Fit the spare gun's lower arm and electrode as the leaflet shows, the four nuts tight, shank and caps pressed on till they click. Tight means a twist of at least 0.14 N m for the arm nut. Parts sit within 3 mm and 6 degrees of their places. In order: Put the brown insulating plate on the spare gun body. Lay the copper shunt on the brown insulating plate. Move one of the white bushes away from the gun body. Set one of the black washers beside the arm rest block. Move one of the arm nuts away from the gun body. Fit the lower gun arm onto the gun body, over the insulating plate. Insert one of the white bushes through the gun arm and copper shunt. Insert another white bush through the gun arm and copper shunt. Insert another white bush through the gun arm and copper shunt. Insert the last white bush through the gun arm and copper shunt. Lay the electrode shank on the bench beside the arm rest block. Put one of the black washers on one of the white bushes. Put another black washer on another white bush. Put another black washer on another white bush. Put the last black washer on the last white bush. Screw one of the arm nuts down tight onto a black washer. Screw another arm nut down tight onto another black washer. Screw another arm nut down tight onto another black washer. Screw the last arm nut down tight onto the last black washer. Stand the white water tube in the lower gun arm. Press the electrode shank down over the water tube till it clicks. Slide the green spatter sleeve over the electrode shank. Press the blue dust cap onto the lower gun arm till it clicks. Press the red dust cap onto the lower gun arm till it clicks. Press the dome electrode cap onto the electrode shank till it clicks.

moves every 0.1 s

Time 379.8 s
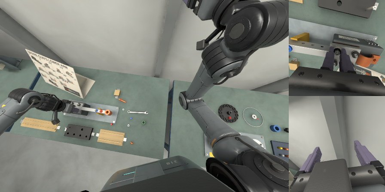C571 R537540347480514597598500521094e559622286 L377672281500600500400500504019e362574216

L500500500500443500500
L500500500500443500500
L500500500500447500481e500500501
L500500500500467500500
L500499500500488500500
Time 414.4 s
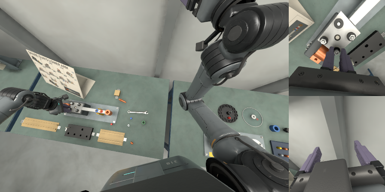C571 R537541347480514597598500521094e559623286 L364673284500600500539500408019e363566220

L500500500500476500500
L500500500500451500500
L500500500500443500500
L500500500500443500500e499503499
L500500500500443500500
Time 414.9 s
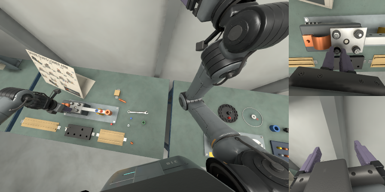C571 R537541347480514597598500521094e559623286 L364673284500600500597500474019e363568219

L500500501500443500500
L500501500500443500500
L500500499500443500500e499503499
L500500499500442500500
L500500500500442501500
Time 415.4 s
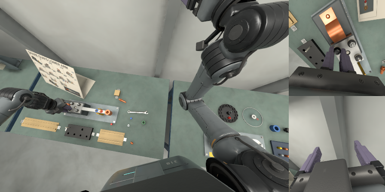C571 R537541347480514597598500521094e559623286 L364673283500600500568500574019e363570218

L500500500500443500500
L500500500500443500500
L500500500499443500500e501501500
L500500501500443500500
L500500501500443500500
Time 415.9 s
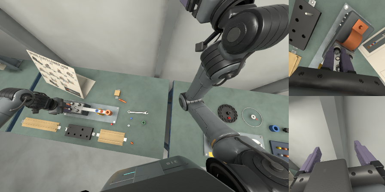C571 R537542347480514597598500521094e559623285 L364674284500600500466500594019e363573217

L500501499500442500500
L500500500500442500500
L500500500500443500500e500501499
L500500500500443500500
L500499500500443500500
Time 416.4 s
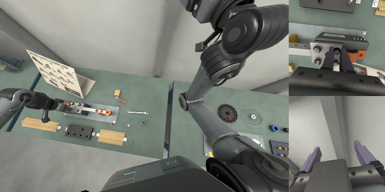C571 R537542347480514597598500521094e559623285 L364674284500600500401500513019e363575217

L500500500500443500500
L500500500500443500500
L500500500500443500500e500502500
L500500500500447500481
L500500500500467500500
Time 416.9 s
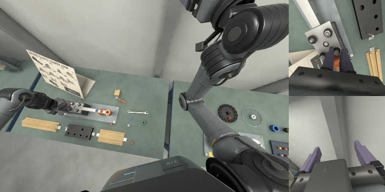C571 R537541347480514597598500521094e559623285 L364673284500600500436500423019e363577216

L500500500500488500500
L500500500
hold
hold
L500500499500504500500
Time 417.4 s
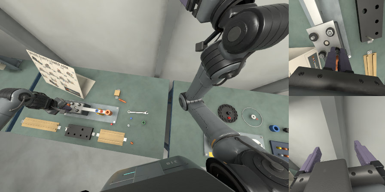C571 R537541347480514597598500521094e559623285 L364673284500600500439500420012e363577216

L500500499500524500500
L500500499499546500500
L500500500499556500500e500496504
L500500500500557500500
L500500499500557500500
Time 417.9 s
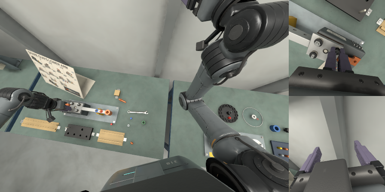C571 R537541347480514597598500521094e559623286 L364673284500600500400500498012e362575216

L500501499500557500500e500496501
L500501499500557500500
L500501499500557500500
L500501499499558500500e500496504
L500501499499557500500
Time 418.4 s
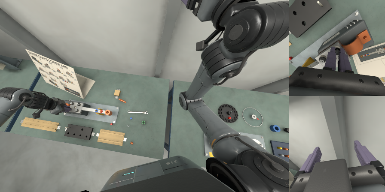C571 R537540347480514597598500521094e559622286 L364672284500600500452500588012e362572217

L500501499500557500500
L500501499500557500500
L500501499500557500500e500494504
L500501499500558500500
L500501499500558500500
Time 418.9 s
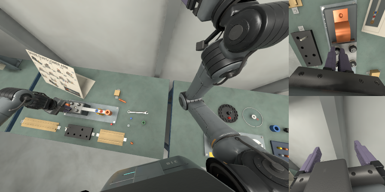C571 R537541347480514597598500521094e559623286 L364673284500600500556500583012e363571218

L500501499500557500500
L500501499500557500500
L500501499500557500500
L500501499500557500500e500493504
L500501499500557500500
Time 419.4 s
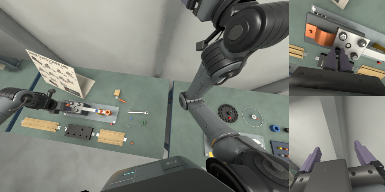C571 R537541347480514597598500521094e559623286 L364673284500600500599500489012e363569219

L500501499500557500500
L500501499500558500500
L500501499500558500500
L500501499500553501510e501493503
L500501499500533501507
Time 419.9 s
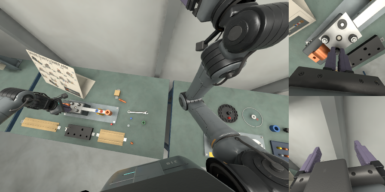C571 R537541347480514597598500521094e559623286 L364673284500600500543500410012e363566220

L500501499499512500500
hold
L500499501500495500500
L500499501500475500500
L500500500500454500500
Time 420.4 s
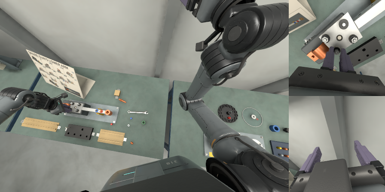C571 R537541347480514597598500521094e559623285 L364674283500600499561499421019e363566220

L500500500500445500500
L500500500500443501500
L500500500500443501500
L500500501501443500500e499502498
L500500500500443500500
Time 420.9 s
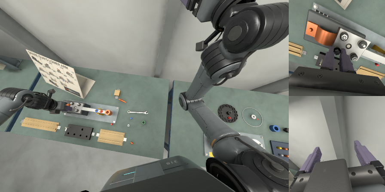C571 R537541347480514597598500521094e559623286 L364673284500600500599500517019e363569219

L500500500500442500500
L500500500500442500500
L500500500500443500500
L500500500500443500500
L500500500500443500500e500500499
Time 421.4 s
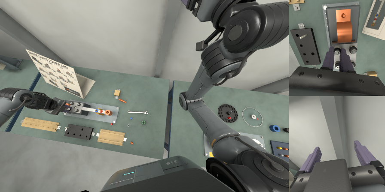C571 R537541347480514597598500521094e559623286 L364673283500600500530500595019e362572218

L500500500500443501500
L500500501500443500500
L500501500500443500500
L500500500500443500500
L500500500500443500500
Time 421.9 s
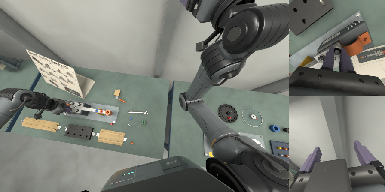C571 R537541347480514597598500521094e559623285 L364674284500600500430500571019e363574217

L500500500500442500500
L500500500500442500500e500501499
L500500500500443500500
L500499500500443500500
L500500499500443500500
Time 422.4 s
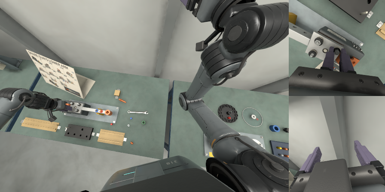C571 R537541347480514597598500521094e559623285 L364673284500600500405500470019e363576216

L500500499500443500500
L500500500500447500481e500501500
L500500501500467500500
L500500501500488500500
hold
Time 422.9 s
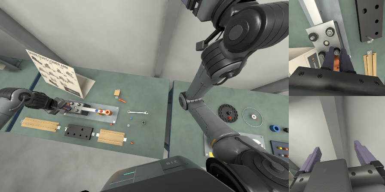C571 R537541347480514597598500521094e559623286 L364673284500600500440499420018e363576216

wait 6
L500500499
hold
hold
L500500499500524500500
L500500499500549500500
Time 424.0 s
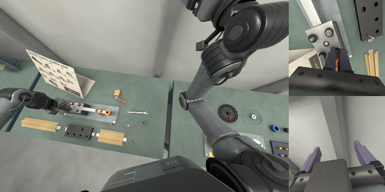C571 R537541347480514597598500521094e559623286 L364673284500600500429500430012e363576216

L500500499500557499500
L500500499499557500500e500495503
L500500499499557500500
L500500499499557500500
L500500499500557500500
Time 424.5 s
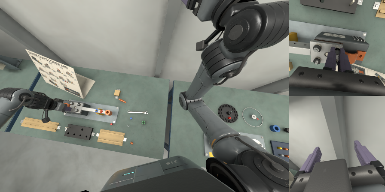C571 R537541347480514597598500521094e559623286 L364673284500600500405500530012e362574217

L500500499500557500500e500495501
L500500499500557500500
L500500499499558500500
L500500499499558500500
L500500499500557500500e500493501
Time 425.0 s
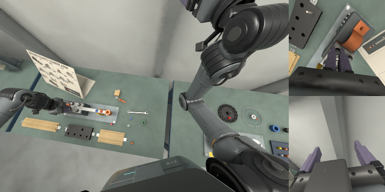C571 R537541347480514597598500521094e559623285 L364674284500600500483500599012e363573217

L500500499500557500500
L500500499500557500500
L500500499500557500500
L500500499500558500500
L500500499499557500500
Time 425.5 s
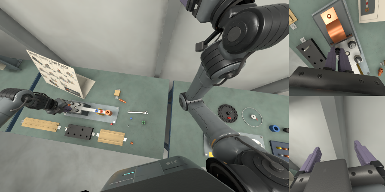C571 R537541347480514597598500521094e559623285 L364674284500600500580500561012e363571218

L500500499499557500500e501495502
L500500499500558500500
L500500499500557500500
L500500499500557500500e500492503
L500500499500557500500
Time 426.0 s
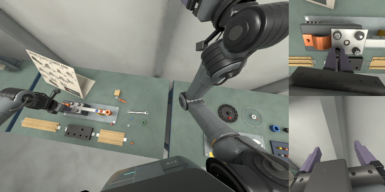C571 R537541347480514597598500521094e559623286 L364673284500600500591500458012e363568219

L500500499500557500500
L500500499500554500510
L500500499499534500507
hold
hold
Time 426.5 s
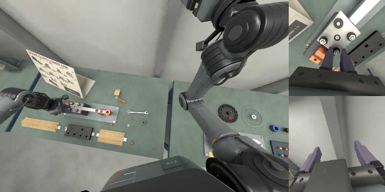C571 R537541347480514597598500521094e559623286 L364674283500600499539499408022e363566220

L500500500500496500500
L500500500500476500500
L500500500500454500500
L500500501500444501500e500504499
L500500500500443501500
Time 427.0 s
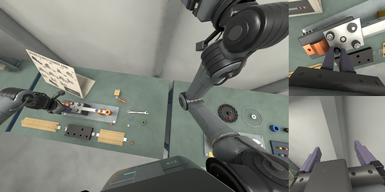C571 R537541347480514597598500521094e559623286 L364674283500600499583500444019e363568220

L500500500500443500500
L499500500500443500500
L499500500500442500500e500501497
L500500500500442501500
L500500500500443501500
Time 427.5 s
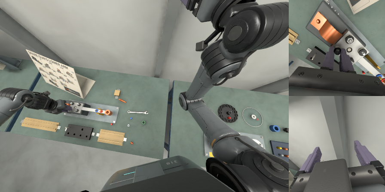C571 R537541347480514597598500521094e559623286 L364673283500600500588500548019e363570219

L500500500500443500500
L500500500500443500500
L500500500500443500500
L500500500500443500500e500500498
L500500500500443500500
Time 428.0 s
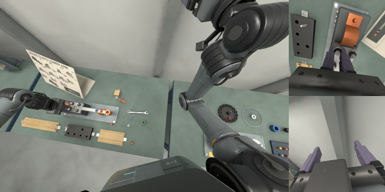C571 R537541347480514597598500521094e559623286 L364674283500600500498500600019e362572217

L500500501500442501500
L500501500500442501500
L501500500500443500500
L500500500500443500500
L499500500500443500500e500501500
